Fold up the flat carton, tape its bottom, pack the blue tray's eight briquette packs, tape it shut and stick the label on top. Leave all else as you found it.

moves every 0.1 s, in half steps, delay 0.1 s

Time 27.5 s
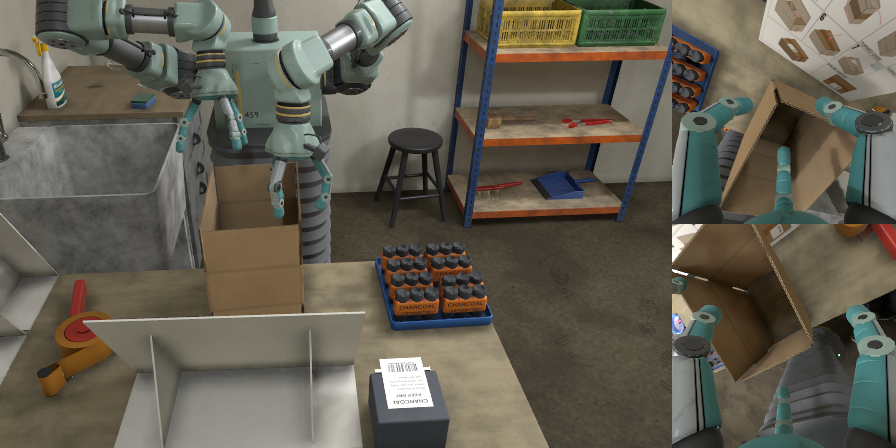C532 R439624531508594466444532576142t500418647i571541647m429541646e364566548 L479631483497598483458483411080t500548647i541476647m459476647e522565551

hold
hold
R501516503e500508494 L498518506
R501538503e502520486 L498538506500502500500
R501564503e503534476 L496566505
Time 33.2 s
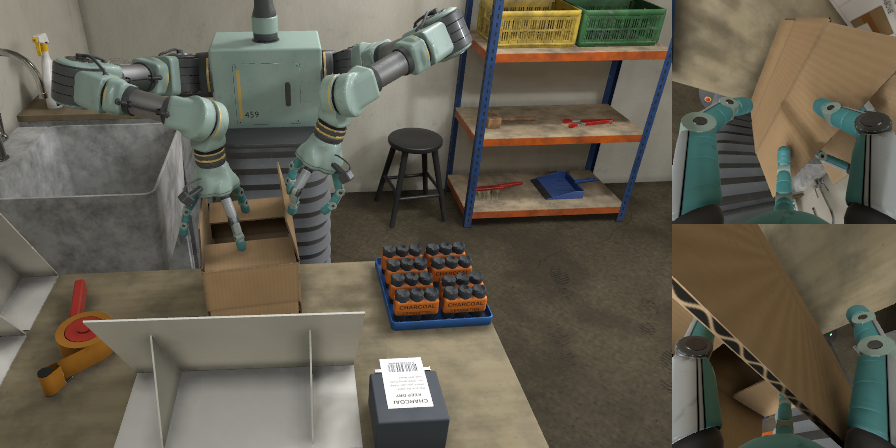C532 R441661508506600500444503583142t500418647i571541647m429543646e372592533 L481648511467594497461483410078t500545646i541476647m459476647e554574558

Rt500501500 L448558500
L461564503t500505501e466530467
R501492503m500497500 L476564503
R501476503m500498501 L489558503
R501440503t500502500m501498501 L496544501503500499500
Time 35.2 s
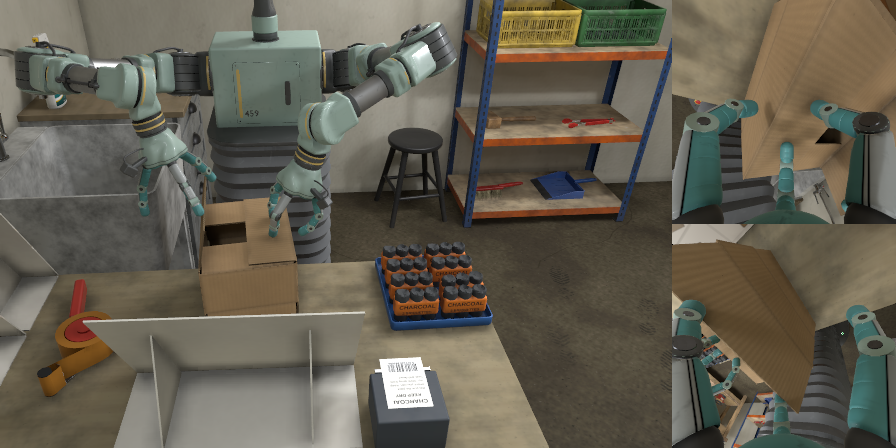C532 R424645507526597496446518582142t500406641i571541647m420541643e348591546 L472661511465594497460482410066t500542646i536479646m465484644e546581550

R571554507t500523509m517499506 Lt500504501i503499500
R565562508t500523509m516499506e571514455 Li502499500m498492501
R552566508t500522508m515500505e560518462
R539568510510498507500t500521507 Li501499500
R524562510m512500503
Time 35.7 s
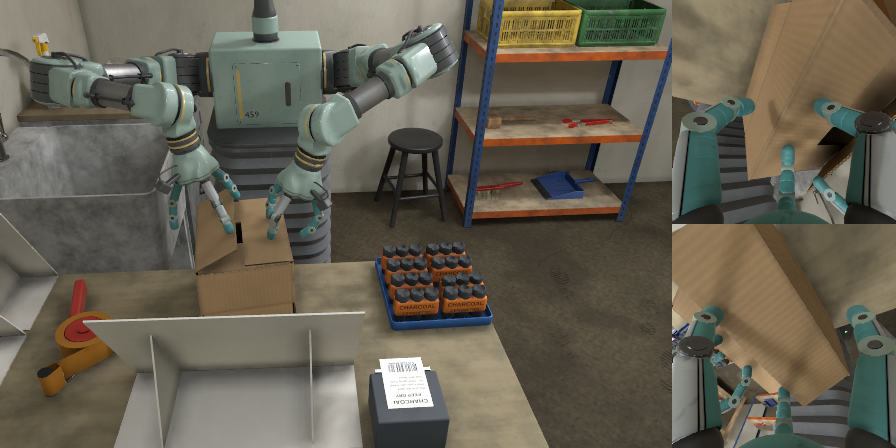C532 R437654507523597499446514583142t500422648i571541647m430541647e359593538 L472661510465593496460482410075t500546646i539477646m458483646e546581550

R514552509 Lt500501500
R503534505t500507501m508500502 L505506506
R497512503t500502500m504500501 L508498507
R489484503t500499499m501500500 L515478507
R479458502t500497499m500501500 L524454505
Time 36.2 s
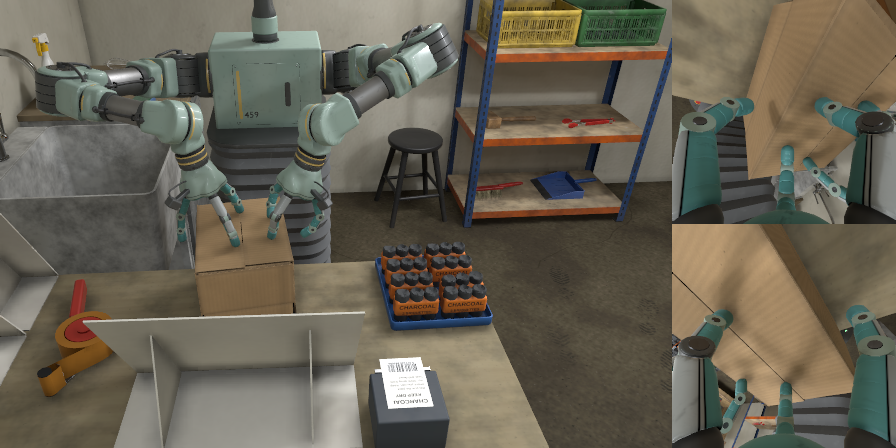C532 R439661508522597501445512582137t500428650i571541647m436540649e361597536 L472661511465594497460482410077t500547646i540477646m458481646e547580550

R474442502t500496499m499501500 L526438504
R476442503t500495499m500501500 L525436506t500501500i502499500m499499500
R484454503t500493498m499500500 L519452506
Rt500494498
R497488501m499500499
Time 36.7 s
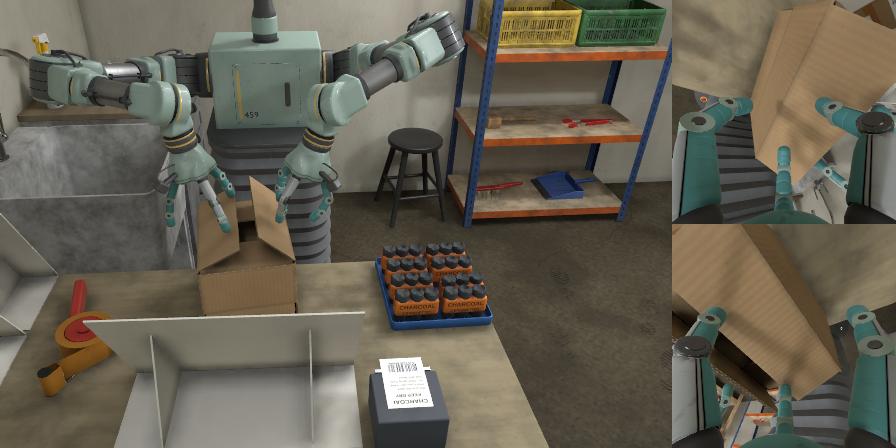C532 R434651508522598502444511582142t500421648i571541647m432541648e359592539 L477651511466594497460483410079t500548646i541476646m459476646e550575555

Rm498500499
Rt500499500m498499499 L499498502
Rm498499500
hold
Rm499499500
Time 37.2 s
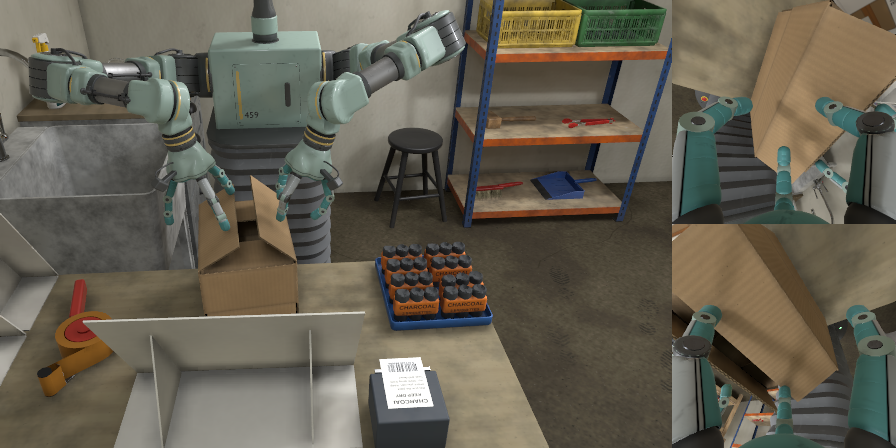C532 R434651508521598502444510582142t500418647i571541647m430542647e359591539 L477650511466594498460483410080t500548646i542476646m459476646e550575555

Rm499499500
R501500503
L501498503
Rm499499500
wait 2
R489478503t500505500i496497500m505497500 L513478504t500508500i507496500m492496500
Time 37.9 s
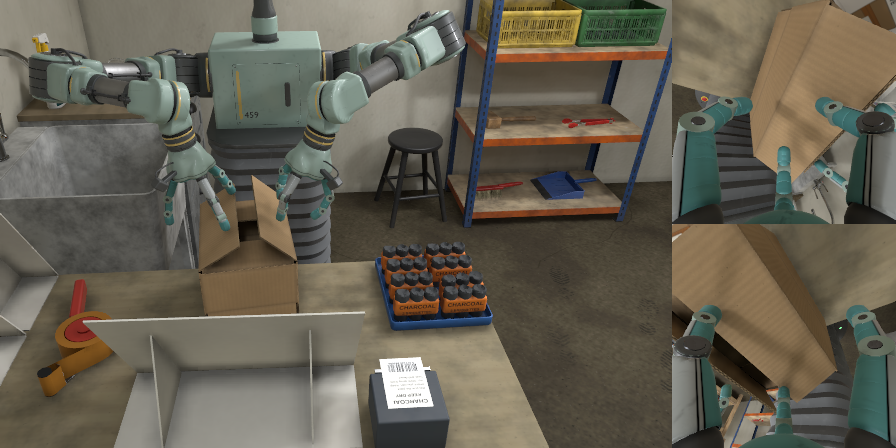C532 R434651508521598502444510582142t500418647i571541647m428541647e359591539 L477650511466594497460483410080t500548646i542476646m459476646e550575555

R473456500 L530456505t500517500i514492500m485491500
R452424493497498501500t500504500i496498500 L553422510t500520500i520488500m479488500
R435408486493492502500t500503500i497499500m504498500 L572400516498500499500t500525500i523487500m477487500
R425410466486478504500t500503501i494497502m506497502 L586390527494500498500t500517501
R420426446479464506500t500514503i480489504m520489504 L593394537493500496500t500509500e555456580
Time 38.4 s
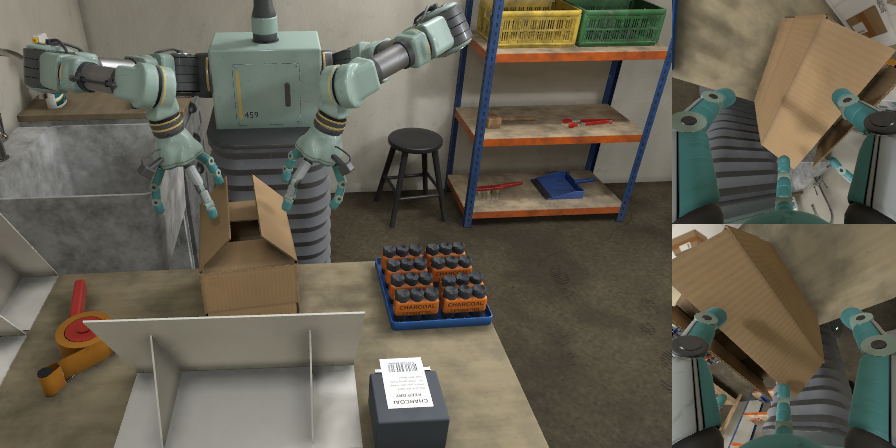C532 R428641506521598501443511581136t500424647i566538647m434538647e355586543 L484641512466594497460483410128t500571647i562464647m437464647e555571561

R419454429474452509500t500501501i497498501m504498501 L597408545494500494500t500505499m498498500e556462582
R419476418470446509500t500511501i486492501m515491501 L600424548494500494500t500502499e556472582
R418502414468442509500t500494498i510506497m490506497 L600446548492500493500e559486581
R418518412466440508500 L600464550492500493500
R418532412465440510500 L599474552492498493500
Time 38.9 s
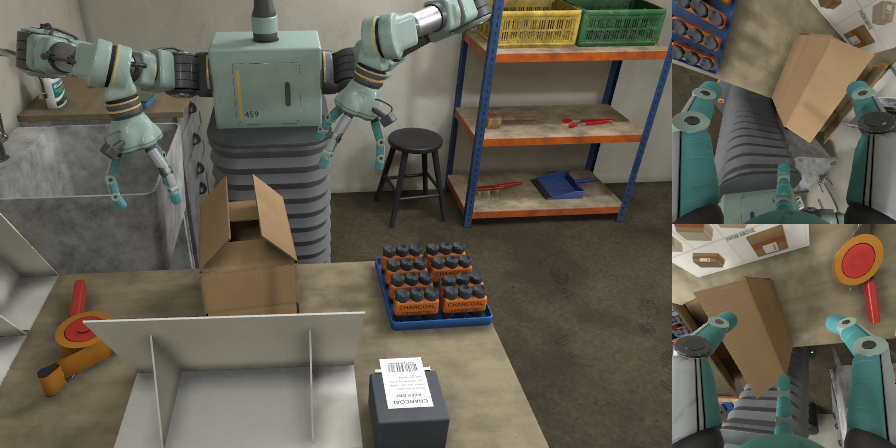C532 R411632492518598490420520557110t500434649i553531650m447530649e351582547 L504623520469595492460479411142t500582646i571459647m429459647e568564579

R417536411465440510500 L599478552492498493500e561524573
R418542412465440510500t500499499 L599486552492500491500e562538570
R418552414466440508500 L597496551492500491500e564552564
R419568416468442509500 L596514549492500491500e563564559
R422580419469444507500 L593528546492498493500e560574556
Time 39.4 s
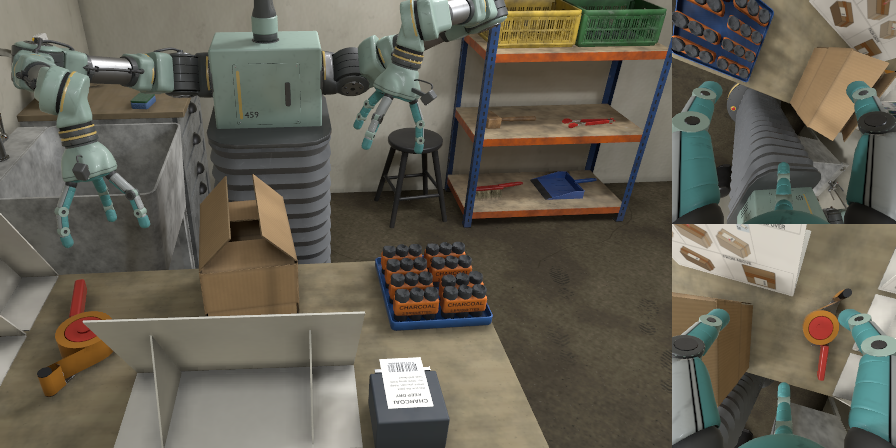C532 R395640473519595476404523513132t500426647i564537647m436537647e346589548 L524619530474595485459475412142t500582646i571459647m429459647e582569595

R433578431473454506500 L578534539e550572547
R449564449477464506500 L559530531495500496500e535558536
R470538470 L536518520e519534519
L517508512499500497500
R494504498497496501500
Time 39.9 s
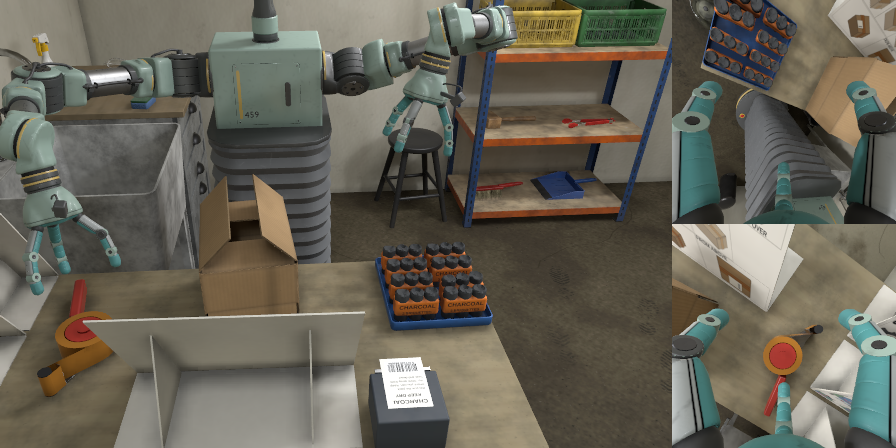C532 R383655459525591467404519479132t500426646i564537647m436537647e344601546 L539625537477595481459473413142t500582646i571459647m429459647e592583606

hold
hold
hold
hold
B497504498
B490514492
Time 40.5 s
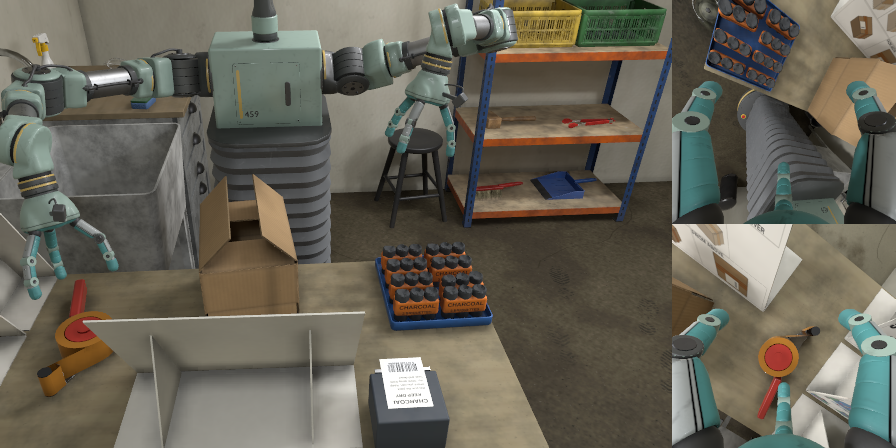C532 R382655459525591466404518478132t500426646i564537647m436537647e344601546 L540625537477596481459473413142t500582646i571459647m429459647e592583606

B482526485
B476533481
B476533482
B482525486
hold
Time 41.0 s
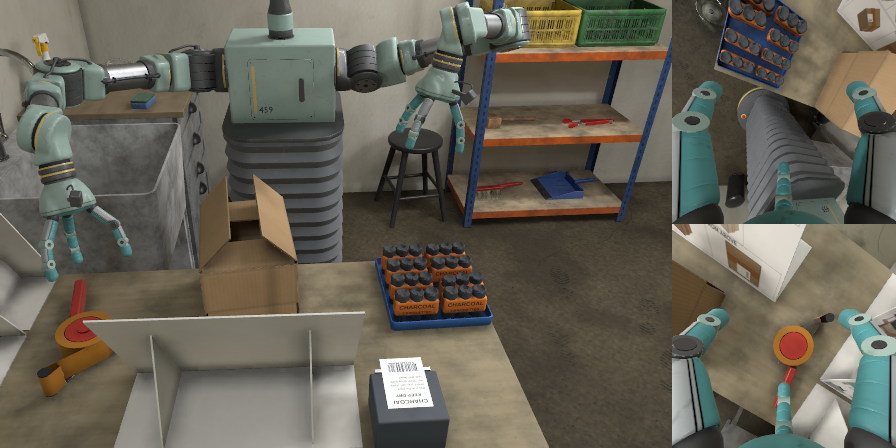C532 R386655473523591465403518482132t500426646i564537647m436537647e351601562 L548625544476595482455473415142t500582646i571459647m429459647e603584610

hold
hold
hold
hold
hold
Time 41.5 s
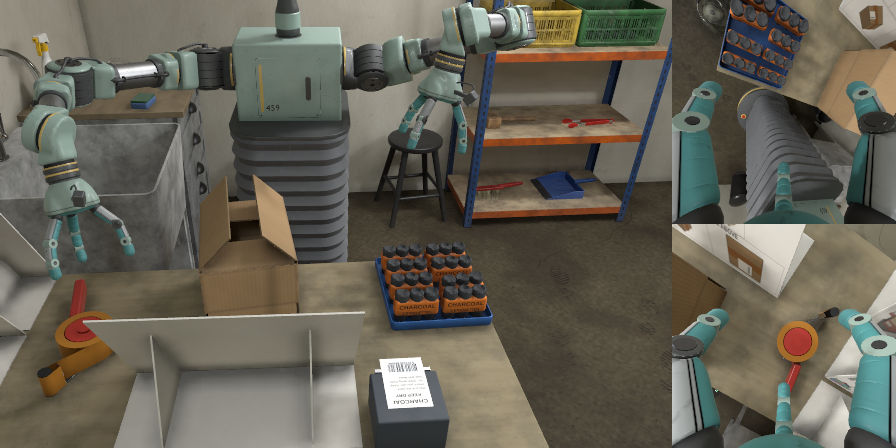C532 R384657474523591465403519484132t500426646i564537647m436537647e354602564 L547626542477596483453474416142t500582646i571459647m429459647e604583608

hold
hold
hold
hold
hold
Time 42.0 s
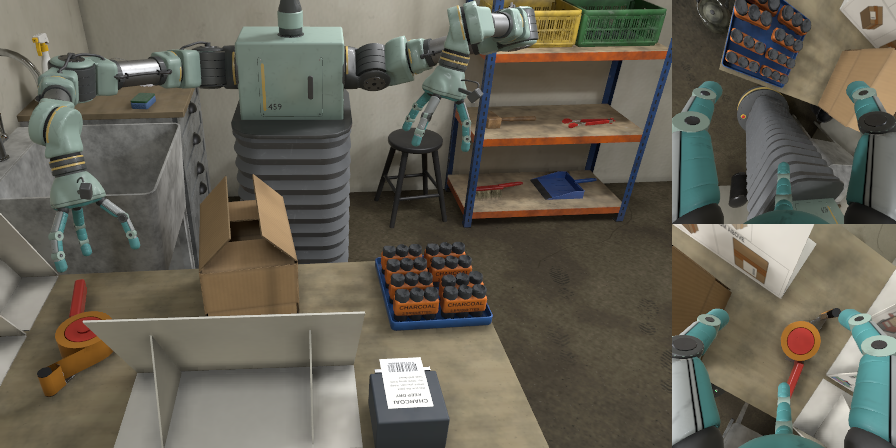C532 R387655476522591464403518484132t500426646i564537647m436537647e354601565 L549625544476595482454473416142t500582646i571459647m429459647e605583610

hold
hold
Rt500508501i493496500m496502500
R501498503t500526504i481489503
Rt500529504i481489503
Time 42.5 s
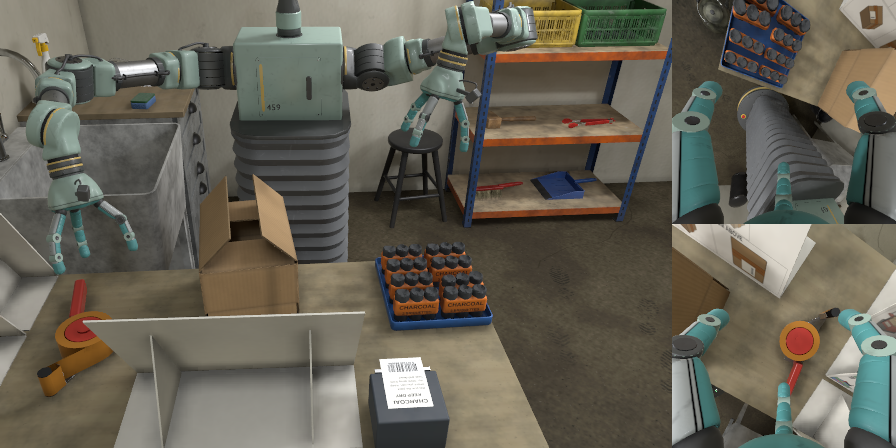C532 R386655475523591465403518483131t500427647i563536647m435538647e353601565 L549625544476596482454473416142t500582646i571459647m429459647e605583610

Rt500524501i483490501
Rt500514499i489493499
Rt500509498i493495498
Rt500507497i494497498
hold
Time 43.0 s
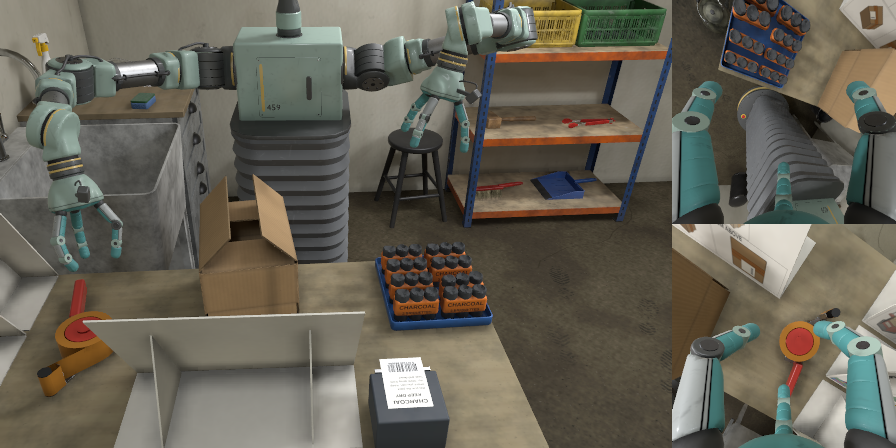C532 R386656475523591465403518484093t500461649i539523648m432539647e354601565 L549625544476596482454473416142t500582646i571459647m429459647e605583609

Ri498499499 L499498502
hold
hold
hold
hold
